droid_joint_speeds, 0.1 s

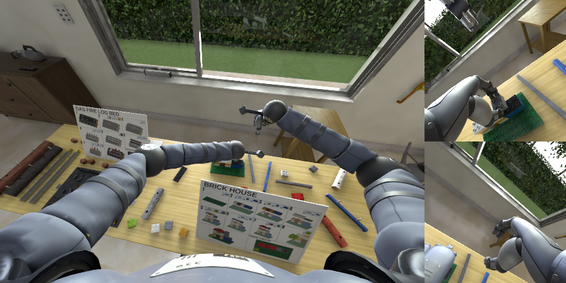R joints 55 40 -63 96 33 -77 62, 616 -212 245, 0 0 -100, 98 -19 0, 54, tips 15 12 124, 24 81 125, 7 81 126, -10 40 66, -22 40 59. L joints 59 -4 -97 62 26 -59 78, 557 -126 95, -1 -1 -100, -98 18 0, 25, tips 15 -27 124, 23 -67 125, 7 -67 124, -10 -43 56, -22 -42 50. Torso joints 841. Base. Head 0 52. Camera 126 0 766, 62 0 -78, 0 -100 0

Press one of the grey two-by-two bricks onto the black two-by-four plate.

[-0.01, 0.00, 0.00, -0.01, -0.01, 0.01, 0.00, 0.44, 0.000, 0.000, 0.000, 0.000, 0.000, 0.000, 0.000, 0.000, 0.000, 0.000, 0.000, 0.000, 0.000, 0.000, 0.000, -0.12, -0.02, 0.17, -0.06, -0.13, -0.01, -0.13, 0.90, 0.000, 0.000, 0.000, 0.000, 0.000, 0.000, 0.000, 0.000, 0.000, 0.000, 0.000, 0.000, 0.000, 0.000, 0.000, 0.004, 0.000, 0.000, 0.00, 0.00, 0.00]
